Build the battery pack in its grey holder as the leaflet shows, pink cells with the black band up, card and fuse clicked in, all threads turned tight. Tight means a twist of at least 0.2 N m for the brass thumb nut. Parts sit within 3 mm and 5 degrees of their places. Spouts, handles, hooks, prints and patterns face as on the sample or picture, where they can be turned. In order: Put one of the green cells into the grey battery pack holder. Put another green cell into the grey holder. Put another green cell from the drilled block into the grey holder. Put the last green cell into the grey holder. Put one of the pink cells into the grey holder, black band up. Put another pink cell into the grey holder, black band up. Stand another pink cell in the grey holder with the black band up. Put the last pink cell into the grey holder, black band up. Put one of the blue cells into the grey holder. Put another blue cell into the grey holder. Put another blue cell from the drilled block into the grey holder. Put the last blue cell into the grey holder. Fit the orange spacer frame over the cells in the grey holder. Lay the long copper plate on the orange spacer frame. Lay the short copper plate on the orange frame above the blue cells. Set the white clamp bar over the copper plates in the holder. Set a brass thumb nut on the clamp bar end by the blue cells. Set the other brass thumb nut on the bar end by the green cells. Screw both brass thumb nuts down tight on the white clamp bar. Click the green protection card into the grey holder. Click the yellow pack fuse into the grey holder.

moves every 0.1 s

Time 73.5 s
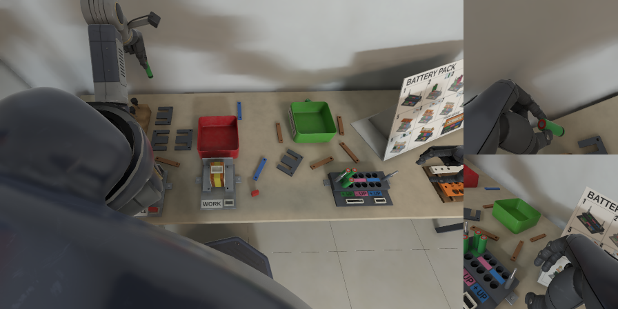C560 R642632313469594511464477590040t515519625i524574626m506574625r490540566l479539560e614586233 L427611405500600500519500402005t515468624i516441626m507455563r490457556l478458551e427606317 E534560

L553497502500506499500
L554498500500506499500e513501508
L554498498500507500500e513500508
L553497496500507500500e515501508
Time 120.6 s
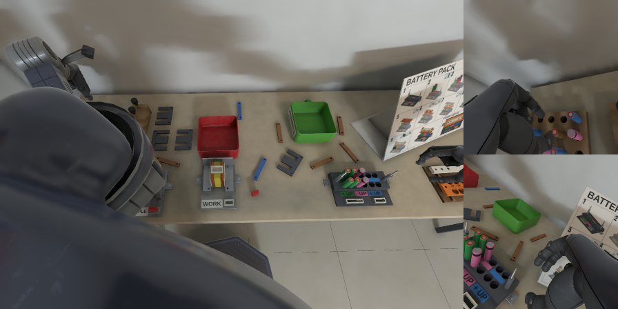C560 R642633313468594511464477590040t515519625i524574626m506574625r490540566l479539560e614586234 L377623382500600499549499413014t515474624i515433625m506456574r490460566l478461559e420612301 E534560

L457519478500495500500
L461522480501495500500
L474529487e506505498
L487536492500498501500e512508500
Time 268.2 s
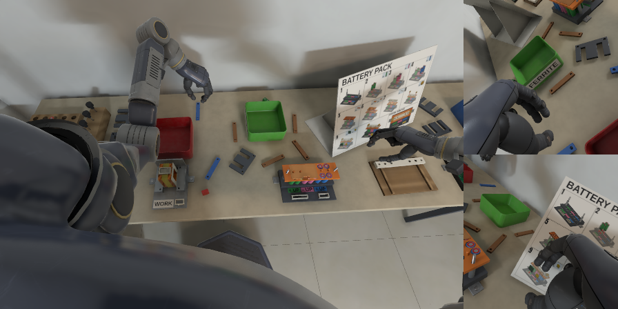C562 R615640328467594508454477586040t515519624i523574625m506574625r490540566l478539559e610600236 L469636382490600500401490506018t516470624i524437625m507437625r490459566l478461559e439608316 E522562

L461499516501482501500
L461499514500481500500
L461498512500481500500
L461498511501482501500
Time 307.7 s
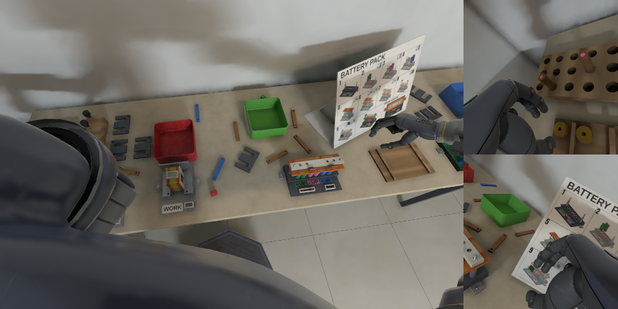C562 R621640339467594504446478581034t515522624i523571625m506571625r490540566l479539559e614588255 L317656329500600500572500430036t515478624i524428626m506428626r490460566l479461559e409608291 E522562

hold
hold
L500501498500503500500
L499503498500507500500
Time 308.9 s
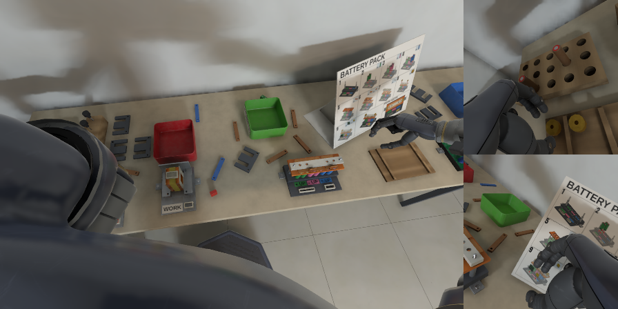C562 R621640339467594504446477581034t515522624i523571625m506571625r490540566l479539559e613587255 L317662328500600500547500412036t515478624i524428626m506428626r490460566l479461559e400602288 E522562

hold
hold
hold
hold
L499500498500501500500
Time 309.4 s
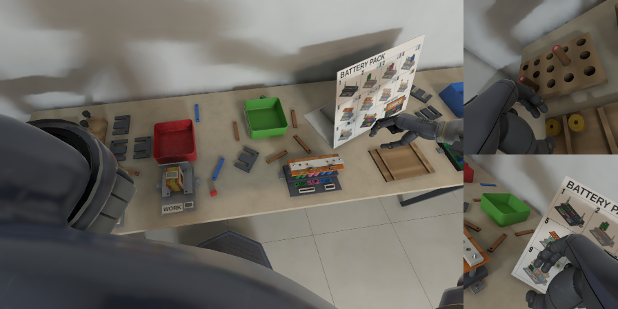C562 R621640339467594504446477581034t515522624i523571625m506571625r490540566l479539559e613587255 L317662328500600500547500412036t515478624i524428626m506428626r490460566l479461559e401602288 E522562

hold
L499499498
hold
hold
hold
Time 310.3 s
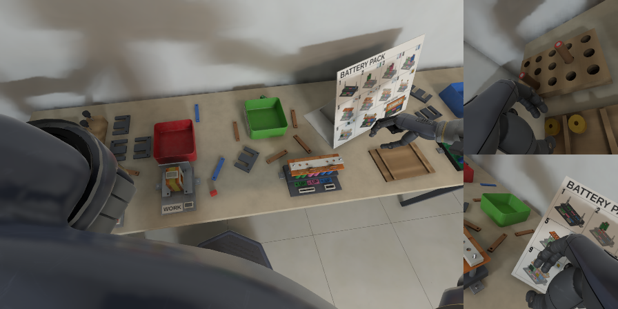C562 R621640339467594504446477581034t515522624i523571625m506571625r490540566l479539559e613587255 L316664329500600500552501414036t515478624i524428626m506428626r490460566l479461559e402603288 E522562

L501511501t500495501i500506500m500506500
L501512500t500495500i500506500
L500507499500499500500t500494500i500506500m500506500
Lt500494500i500506500m500506500
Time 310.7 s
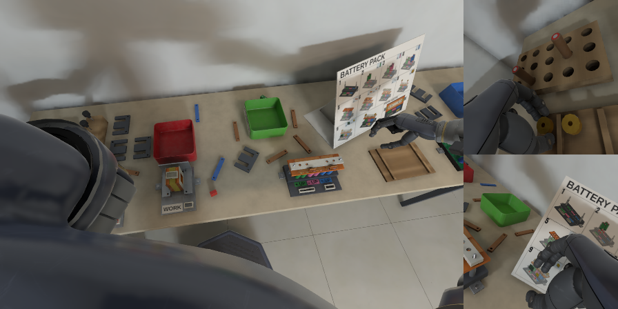C562 R621640339467594504446477581034t515522624i523571625m506571625r490540566l479539559e613587255 L317670329500600500556500417024t515473625i524435626m506434626r490460566l479461559e402603288 E522562

Lt500495500i500506500m500506500
Lt500498499i500502499m500501499
Lt500493498i499503499m500502499r500500499
Lt501488496i499505498m500504497r500500497l500500498
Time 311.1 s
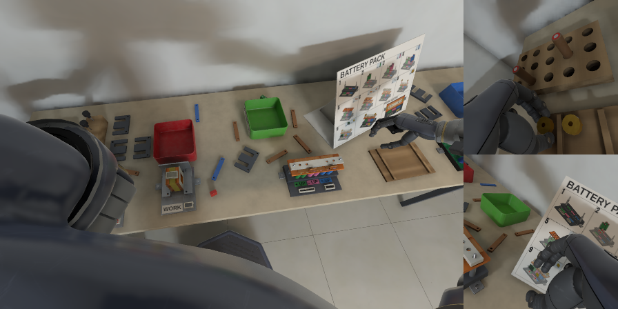C562 R621640339467594504446477581034t515522624i523571625m506571625r490540566l479539559e613587255 L316670329500600500556500417020t515472625i524437626m506437626r490460566l479461559e402603288 E522562

Lt501487496i499506498m500506497
Lr500500497l501500497
Lt501488497i499507498r500500497
Ll501499497
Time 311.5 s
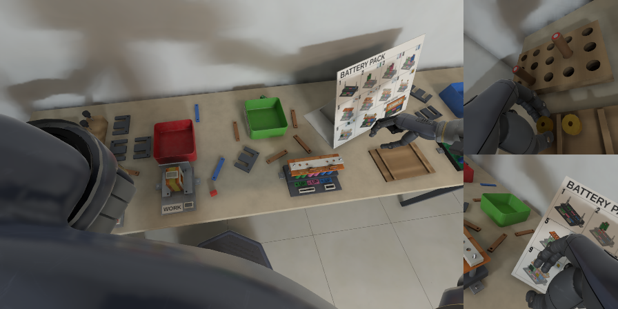C562 R621640339467594504446477581034t515522624i523571625m506571625r490540566l479539559e613587255 L317670329500600500556500417018t515471624i524438625m507437625r490460562l479461556e402603288 E522562

L500497499m499506498r500500497
L500489499
L500477499r500499497l500500498
L500463499
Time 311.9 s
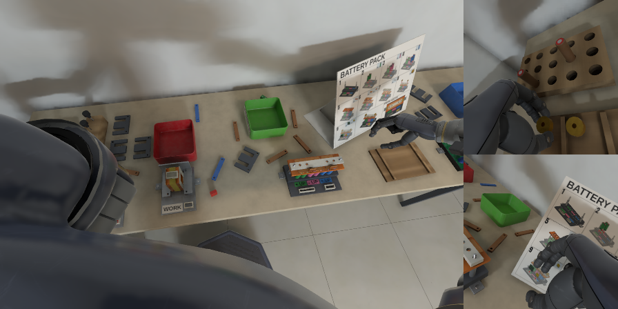C562 R621640339467594504446477581034t515522624i523571625m506571625r490540566l479539559e613587255 L316665329500600500556500417018t515471624i524438626m506437625r490460559l479460554e403604289 E522562

L501452499
L506448502500501500500r500499498l500499498
L512449506500502500500
L523457513500503500500
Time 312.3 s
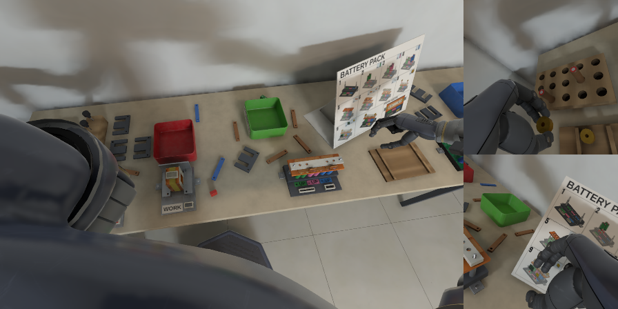C562 R621640339467594504446477581034t515522624i523571625m506571625r490540566l479539559e613587255 L319643331499600500555501417018t515471624i524438626m506437625r490459557l479459552e405605291 E522562

L533467520500504499500r499499499l500499499
L540477525500504499500
L544484528500505499500
L545488528500505499500
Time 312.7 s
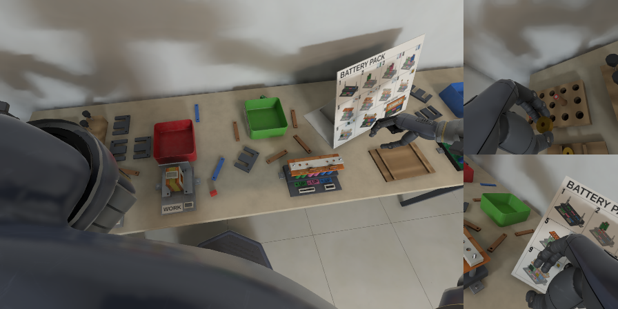C562 R621640339467594504446477581034t515522624i523571625m506571625r490540566l479539559e613587255 L335632342499600500550500413018t515471624i524438626m506437625r490458556l478458551e413610296 E522562

L544488528500505500500
L544487528500505500500
L545487527501505499500
L545488527501505499500
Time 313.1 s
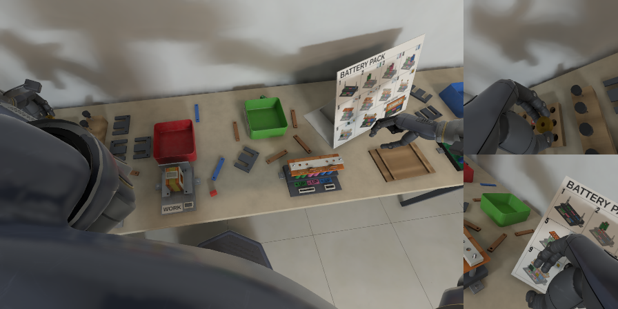C562 R621640339467594504446477581034t515522624i523571625m506571625r490540566l479539559e613587255 L355627354499600500543501410018t515471624i524438626m506437625r490458556l478458551e422614298 E522562

L544488528500505500500
L544487527500505500500
L545488526500505499500
L546489525500506499500
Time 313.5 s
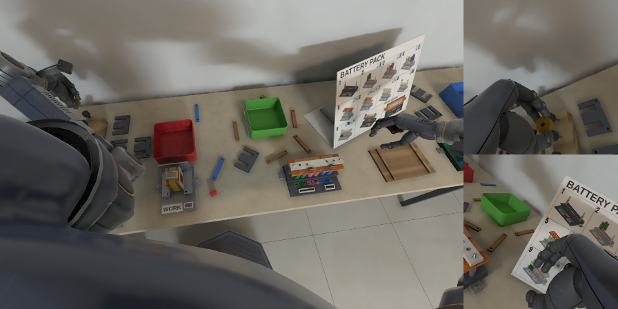C562 R621640339467594504446477581034t515522624i523571625m506571625r490540566l479539559e612587255 L372622365499600500537501407018t515471624i524438626m506437625r490458556l478458551e429616301 E522562

L547489524500506500500
L548489523500505500500
L548490521500505499500
L549491519500506499500
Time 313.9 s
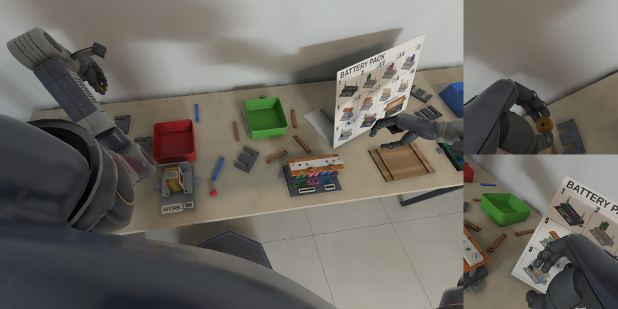C562 R621640339467594504446477581034t515522624i523571625m506571625r490540566l479539559e612587254 L396617377500600500528500404018t515471624i524438626m506437625r490458556l478458551e435616304 E522562

L550492518500506500500
L550492516501506500500
L551493514501506499500
L552494512500506499500
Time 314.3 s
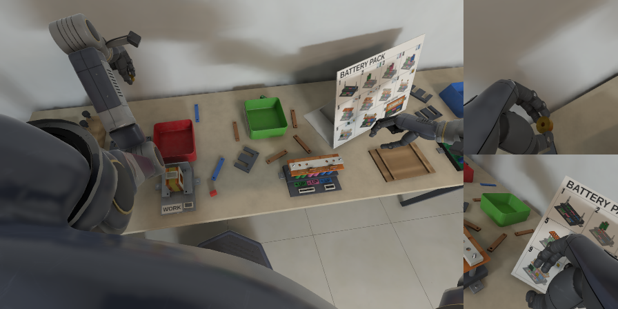C562 R620640339467594504446477581034t515522624i523571625m506571625r490540566l479539559e612588254 L419614385500600501519501402018t515471624i524438626m506437625r490458556l478458551e442616307 E522562

L553495510500506500500
L552496507500506500500
L553498505500506500500
L553498503500506500500
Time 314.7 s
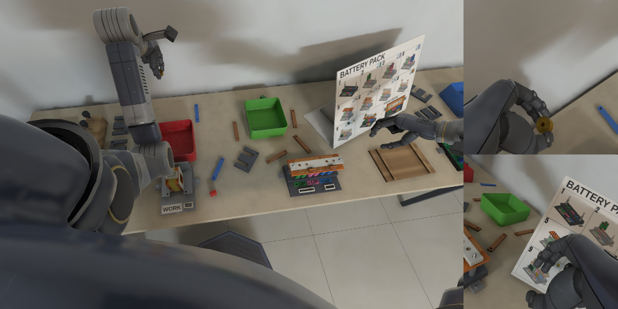C562 R620640339467594504446477581034t515522624i523571625m506571625r490540566l479539559e612588254 L442613388499600500510500401018t515471624i524438626m506437625r490458556l478458551e449616308 E522562

L553499501500506499500
L554500499500506499500
L553502496500506500500
L553503493500506500500
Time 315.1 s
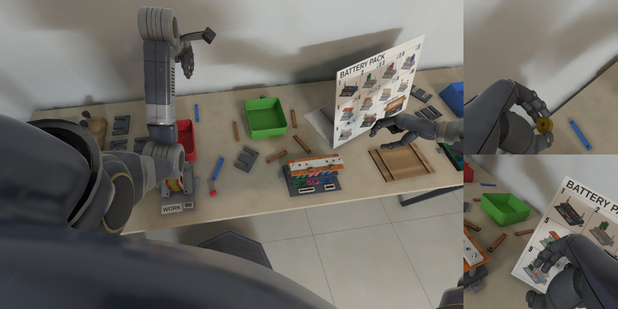C562 R620640339467594504446477581034t515522624i523571625m506571625r490540566l479539559e612588254 L464613389500600500502500400018t515471624i524438626m506437625r490458556l478458551e455616308 E522562

L553503492500506499500
L552504490500506499500
L551506487500506500500
L550507485500506500500
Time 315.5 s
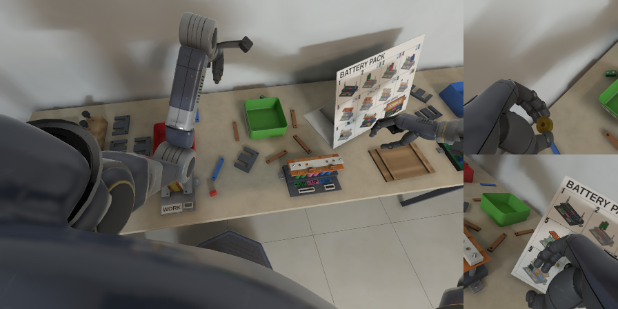C562 R620640339467594504446477581034t515522624i523571625m506571625r490540566l479539559e612588254 L490616384500600500492500400018t515471624i524438626m506437625r490458556l478458551e462617306 E522562

L550507483500506499500
L550508481500506499500t502488497i499508498m500505499r500499500
L548509480500505500500e511500497
L547509478500505500500
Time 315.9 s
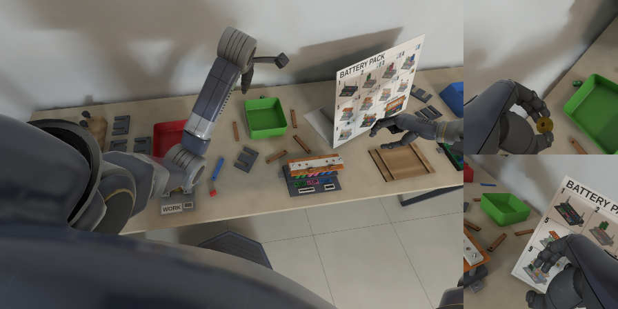C562 R620640339467594504446477581034t515522624i523571625m506571625r490540566l479539559e612588254 L512619376500600500484500401018t515471624i524438626m506437626r490457556l478458551e468617304 E522562

L547509477500505500500
L546510476500506499500
L545511474500506499500
L544512472500505500500
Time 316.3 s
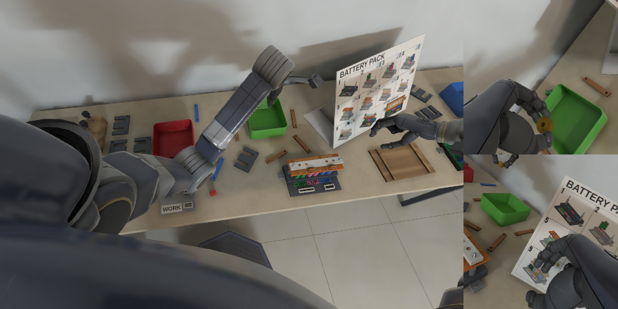C562 R620640339467594504446477581034t515522624i523571625m506571625r490540566l479539559e612588254 L533624365500600500475500403018t515471624i524438626m506437626r490457556l478458551e474617302 E522562

L543512472500505500500
L543512471500505499500
L542512471500505499500
L542512471500505499500
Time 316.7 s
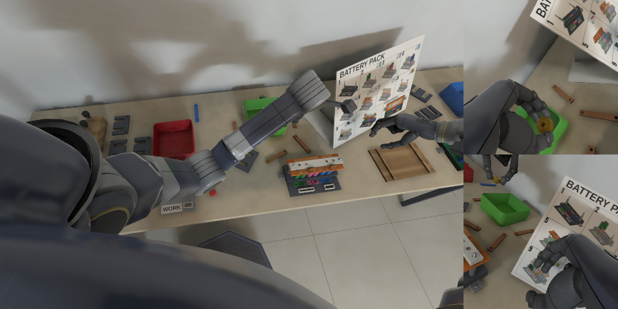C562 R620640339467594504446477581034t515522624i523571625m506571625r490540566l479539559e612588254 L553630353500600500468500405018t515471624i524438626m506437626r490457556l478458551e481616299 E522562

L542512471500505500500
L542513471500505500500
L543512471500505499500
L542512470500505499500
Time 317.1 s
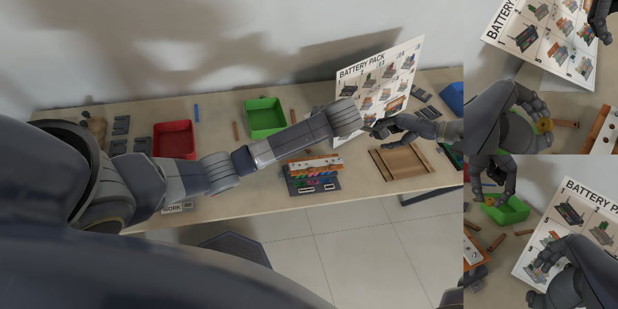C562 R620640339467594504446477581034t515522624i523571625m506571625r490540566l479539559e612588254 L572636340500600500461500408018t515471624i524438626m506437626r490457556l478458551e490612297 E522562

L541512471500505499500
L537514474500504499500
L530515479500503500500
L518515487501502500500
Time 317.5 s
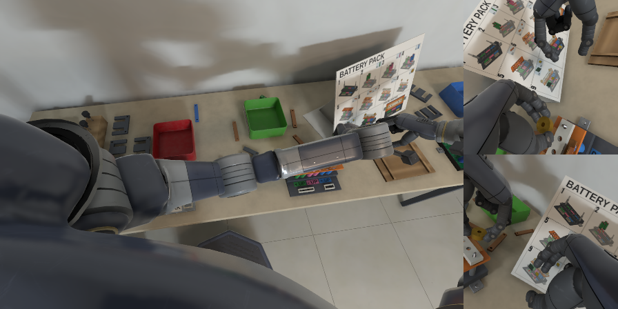C562 R620640339467594504446477581034t515522624i523571625m506571625r490540566l479539559e612588254 L589643329499600500455499411018t515471624i524438626m506437626r490457556l478458551e500606293 E522562

L506514494
L500509498
hold
hold
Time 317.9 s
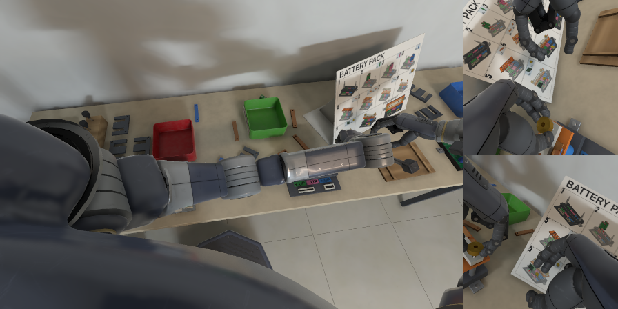C562 R620640339467594504446477581034t515522624i523571625m506571625r490540566l479539559e612588254 L591647328500600501455500411018t515471624i524438626m506437626r490457556l478458551e501606292 E522562

hold
hold
hold
L497499500
hold
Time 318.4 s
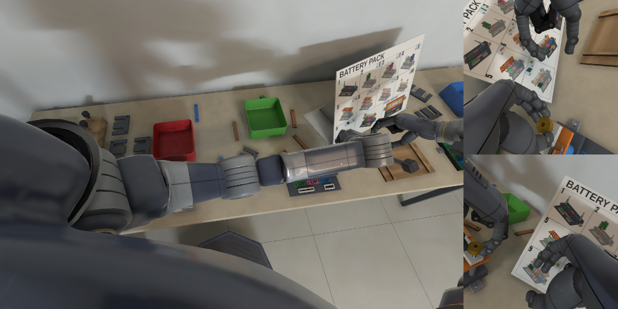C562 R620640339467594504446477581034t515522624i523571625m506571625r490540566l479539559e612588254 L591647328500600500455500411018t515471624i524438626m506437626r490457556l478458551e501606292 E522562

L497499500
hold
hold
hold
L499500500
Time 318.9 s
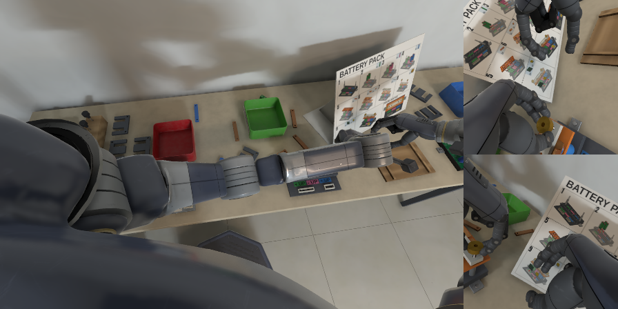C562 R620640339467594504446477581034t515522624i523571625m506571625r490540566l479539559e612588254 L591647328500600500455500411018t515471624i524438626m506437626r490457556l478458551e500606292 E522562

L499502500
L499503500
L498504500
L498504499
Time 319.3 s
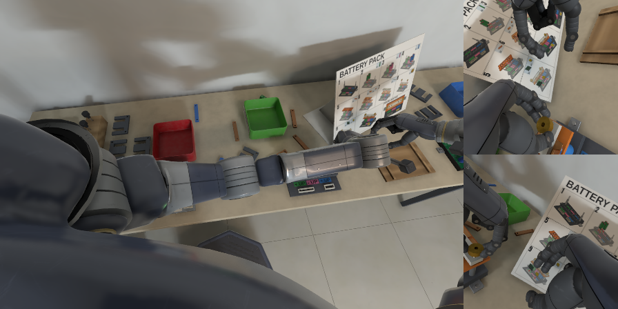C562 R620640339467594504446477581034t515522624i523571625m506571625r490540566l479539559e612588254 L591649328500600500455500411018t515471624i524438626m506437626r490457556l478458551e500606292 E522562

L499504499
L499503499t502490498i498507498
hold
L498500500t502491498i498505498m500503498
Li499505498
Lt502490497
Lt501495499i500503500m500502500
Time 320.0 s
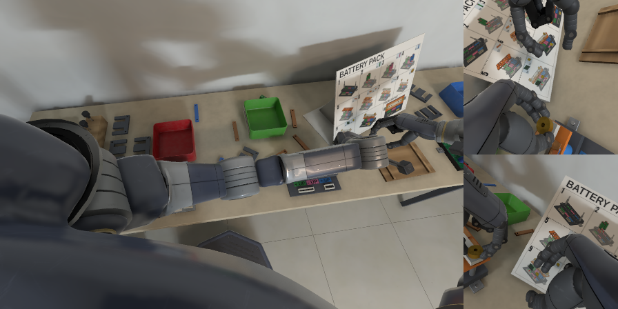C562 R620640339467594504446477581034t515522624i523571625m506571625r490540566l479539559e612588255 L591650328500600500455500411019t515472625i524438626m506437625r490457556l478458551e500607292 E522562

L498499500t500500501i500500501m500500501
Lt500502500i500499500m500499500
Lt500503500i500497500m500497500
L498494500t500504499i500496499m500496499
L497483500t500506500i500492500m500493500r500501502l500501501
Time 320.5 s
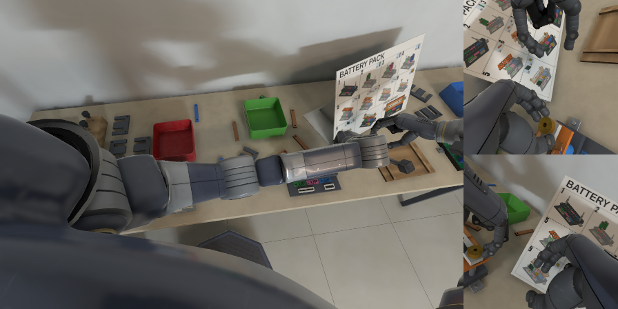C562 R620640339467594504446477581034t515522624i523571625m506571625r490540566l479539559e612588254 L591648328500600500455500411026t515476625i524435626m506434625r490457556l478458551e500607292 E522562

L491473505t500503500i500494500r500500504l500502505
L480468512500499499500t500501500i500496500r500501504l500501504
L470469519500497500500t500499500r500503504l501502504e485504514
L463474525500497500500r500503504l501501504
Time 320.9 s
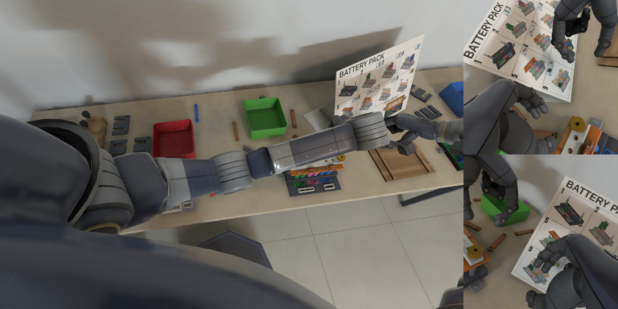C562 R620640339467594504446477581034t515522624i523571625m506571625r490540566l479539559e612588255 L581635335500600501457501410033t515478625i524429626m506429625r490459561l478461555e496608296 E522562

L459478528500497500500r500501505l501501504
L458479528500496500500l500499503
L459479528500496501500r500500502l500500502
L459479528500497501500r500500501
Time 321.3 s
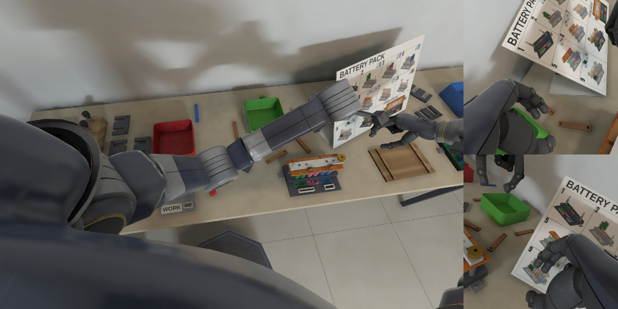C562 R620640339467594504446477581034t515522624i523571625m506571625r490540566l479539559e612588254 L564626348500600500462501408033t515477625i524429626m506429625r490460565l478461559e488611300 E522562

L459479528500497500500r500500501
L459479528500497500500
L458479528500496500500
L458479528500496500500
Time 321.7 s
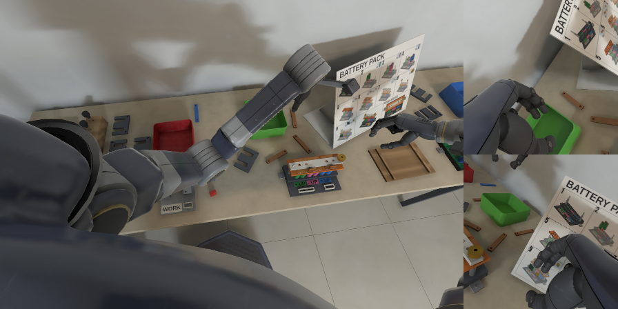C562 R620640339467594504446477581034t515522624i523571625m506571625r490540566l479539559e612588254 L546617361501600500467501406033t515477625i524429626m506429625r490460566l478461560e481612304 E522562

L458480527500497501500
L457480526500497501500
L456481525500496500500
L455482523500496500500
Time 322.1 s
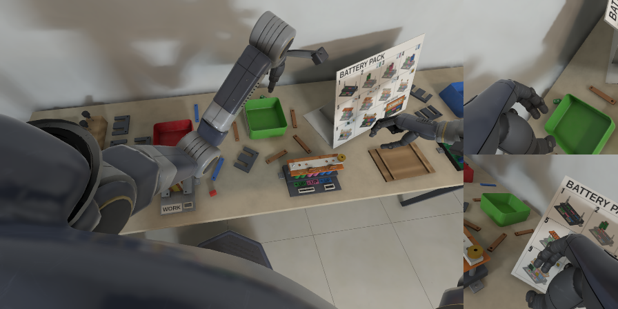C562 R620640339467594504446477581034t515522624i523571625m506571625r490540566l479539559e612588254 L527609372500600500472500404033t515477625i524429626m506429625r490460566l478461560e476611310 E522562

L453483522500496500500
L452484521500496500500
L452485519500496500500
L450486517500496500500
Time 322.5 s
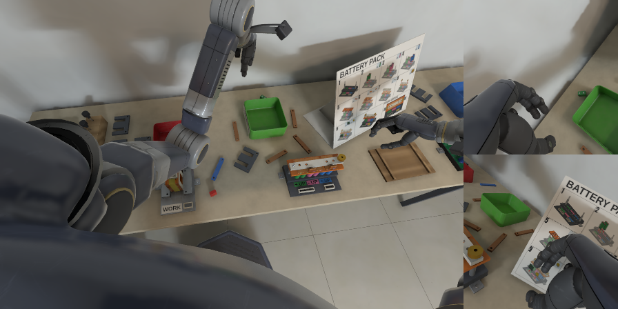C562 R620640339467594504446477581034t515522624i523571625m506571625r490540566l479539559e612588254 L507602381500600500478500403033t515477625i524429626m506429625r490460566l478461560e470609314 E522562

L450487516500496500500
L449489514500495500500
L448491511501495501500e479496508
L447492509500496501500
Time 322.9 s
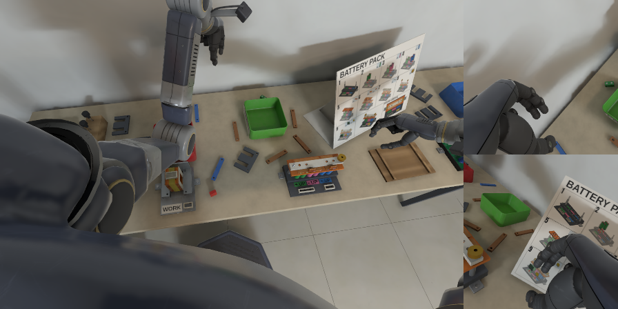C562 R620640339467594504446477581034t515522624i523571625m506571625r490540566l479539559e612588254 L484598388500600501485501401033t515477625i524429626m506429625r490460566l478461560e462607318 E522562

L446494507500496500500
L446495505500496500500
L446497502500496500500t500501500i500498500m500498500
L446499499500495500500
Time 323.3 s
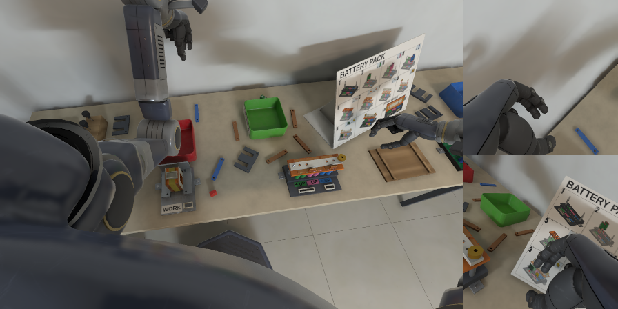C562 R620640339467594504446477581034t515522624i523571625m506571625r490540566l479539559e612588254 L461596390500600500491500400034t515478625i524429626m506429625r490460566l478461560e453606319 E522562

L446501496500495500500
L447502494500496500500
L447504492500496500500
L447506490500496501500
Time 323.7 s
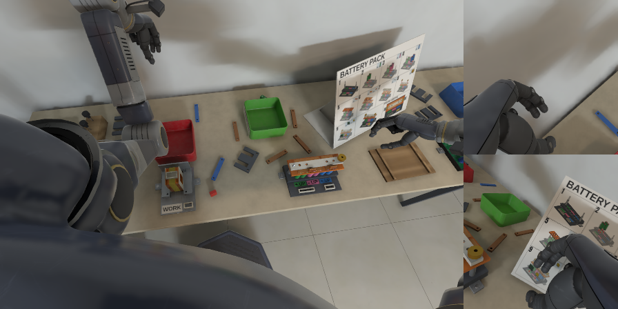C562 R620640339467594504446477581034t515522624i523571625m506571625r490540566l479539559e612588254 L437597388500600500497500400036t515478625i524427626m506427625r490460566l478461560e445607318 E522562

L449508488500496501500
L449509485500495500500
L450510483500496500500
L451512482500496500500
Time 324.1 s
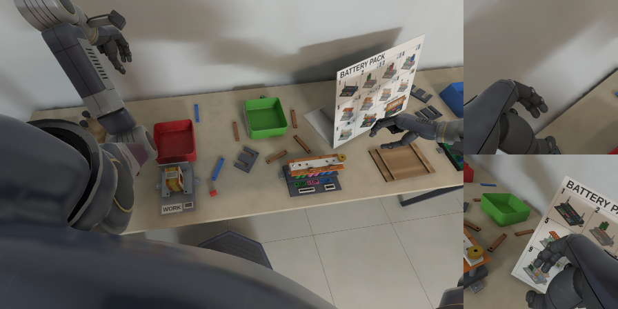C562 R620640339467594504446477581034t515522624i523571625m506571625r490540566l479539559e612588254 L418601382500600500503500400036t515478625i524427626m506427625r490460566l478461560e437609314 E522562

L452513480500496500500
L453513478500496500500
L454514477500496500500
L455516476500497501500
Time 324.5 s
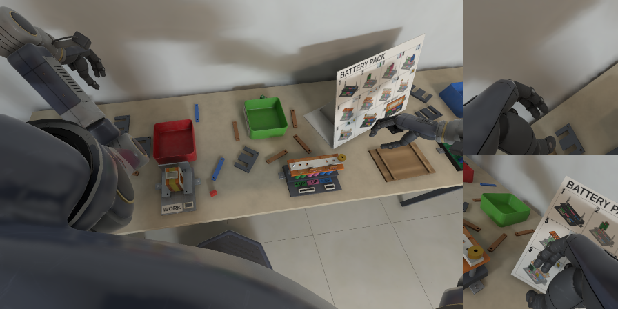C562 R621640339467594504446477581034t515522624i523571625m506571625r490540566l479539559e612587254 L394608372501600500510500400036t515478625i524427626m506427625r490460566l478461560e431611308 E522562

L456517475500497501500
L456517473500496500500
L457518472500496500500
L458518472500497500500
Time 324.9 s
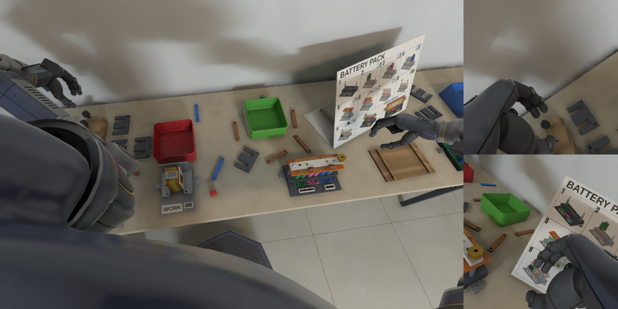C562 R621640339467594504446477581034t515522624i523571625m506571625r490540566l479539559e612587255 L375616361500600500515500401036t515478625i524427626m506427625r490460566l478461560e425613303 E522562

L458518472500497501500
L458518472500497501500
L459518472500497500500
L458517472500496500500
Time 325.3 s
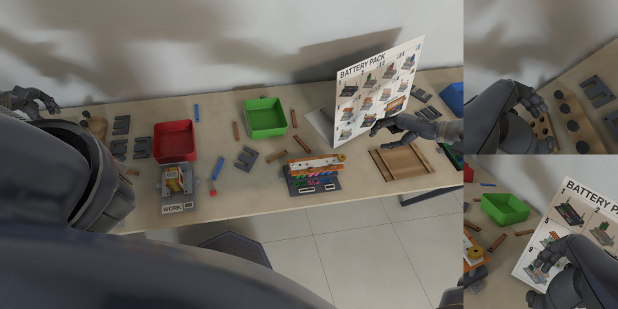C562 R621640339467594504446477581034t515522624i523571625m506571625r490540566l479539559e612587255 L357625349501600500519500402036t515478625i524427626m506427625r490460566l478461560e419612298 E522562

L458518472500496501500
L458518472500497501500
L459519472500497500500
L460522473500496500500
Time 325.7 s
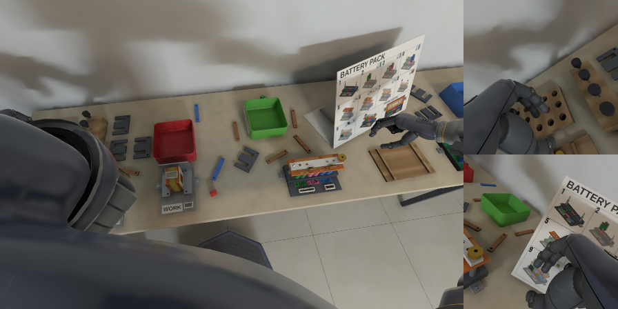C562 R621640339467594504446477581034t515522624i523571625m506571625r490540566l479539559e613587255 L338634337501600500524500403036t515478625i524427626m506427625r490460566l478461560e411609294 E522562

L465529476500497501500
L473537481500498501500
L482543488
L492546494500499501500
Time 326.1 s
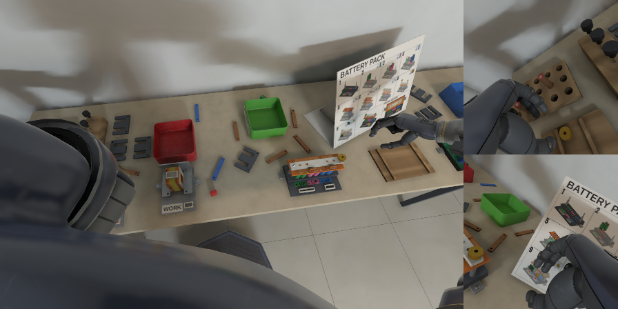C562 R621640339467594504446477581034t515522624i523571625m506571625r490540566l479539559e613587255 L327651331501600500527500404036t515478625i524427626m506427625r490460566l478461560e405606290 E522562

L498540498
L501527499
L501514499
hold
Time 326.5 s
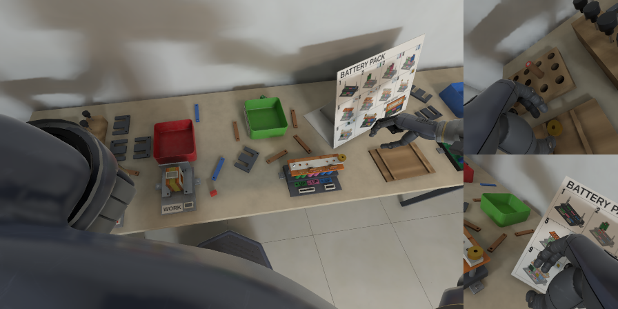C562 R621640339467594504446477581034t515522624i523571625m506571625r490540566l479539559e613587255 L327662330500600500527500404036t515478625i524427626m506427625r490460566l478461560e405607288 E522562

L500500499
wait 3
L501499499
L502499499
hold
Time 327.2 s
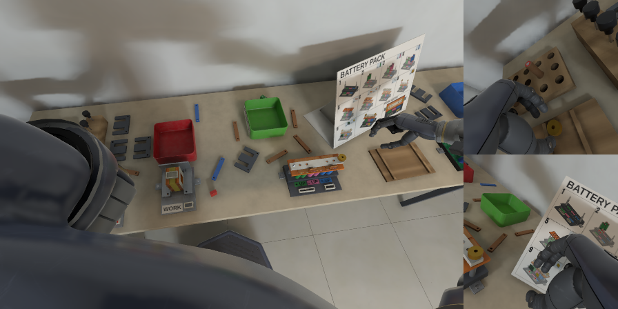C562 R621640339467594504446477581034t515522624i523571625m506571625r490540566l479539559e613587255 L327662330500600500527500404036t515478625i524427626m506427625r490460566l478461560e406607289 E522562

hold
hold
L500508499
L500516499t500494500i500505500m500505500
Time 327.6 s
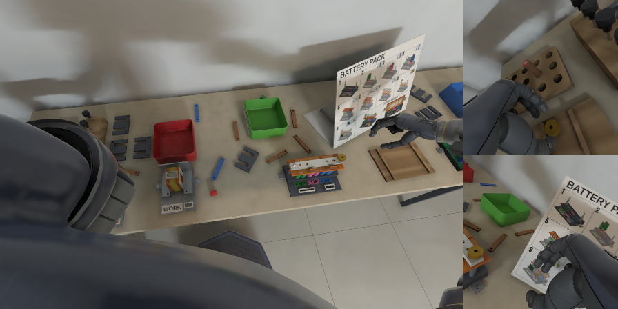C562 R621640339467594504446477581034t515522624i523571625m506571625r490540566l479539559e613587255 L327663330500600500527500404036t515478625i524427626m506427625r490460566l478461560e405607288 E522562

L500517499i500506500
L500514499t500494500m500505500
L500508499t500494500i500506500m500505500
Lt500495500i500506500m500505500
